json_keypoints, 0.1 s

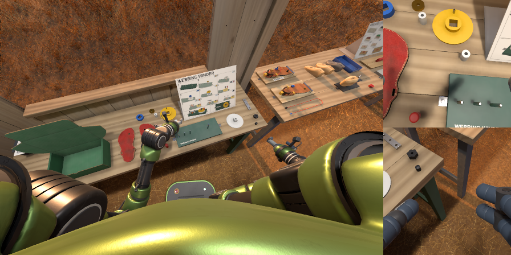R 320 -479 994, 65 -41 -64, -53 -85 0, 59, tips 0 -39 146, 12 38 146, -12 38 146. L 470 100 994, 65 18 -74, 26 -96 0, 126, tips 0 75 145, 12 -74 147, -12 -74 147. Base. Head -4 62. Camera 96 -5 1636, 47 -3 -88, -7 -100 0
{"right": {"points": [242.0, -430.6, 1071.0, 340.9, -445.7, 993.9, 298.9, -512.9, 993.9], "thumb": [0.0, -38.6, 145.8], "index": [11.5, 37.8, 146.3], "middle": [-11.5, 37.8, 146.3]}, "left": {"points": [392.2, 78.7, 1083.2, 489.1, 29.3, 994.2, 450.7, 170.2, 994.0], "thumb": [0.0, 74.8, 145.3], "index": [11.5, -74.0, 147.0], "middle": [-11.5, -74.0, 147.0]}, "base": [0.0, 0.0, 0.000], "head": [-0.065, 1.081]}

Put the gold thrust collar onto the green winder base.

{"right": {"points": [241.8, -430.8, 1070.9, 340.9, -445.7, 993.8, 298.7, -513.3, 993.8], "thumb": [0.0, -38.9, 145.8], "index": [11.5, 37.9, 146.2], "middle": [-11.5, 37.9, 146.2]}, "left": {"points": [415.6, 81.5, 1070.9, 510.5, 42.2, 979.4, 466.2, 169.1, 977.6], "thumb": [0.0, 62.8, 145.3], "index": [11.5, -62.0, 146.0], "middle": [-11.5, -62.0, 146.0]}, "base": [0.1, 0.1, 0.000]}
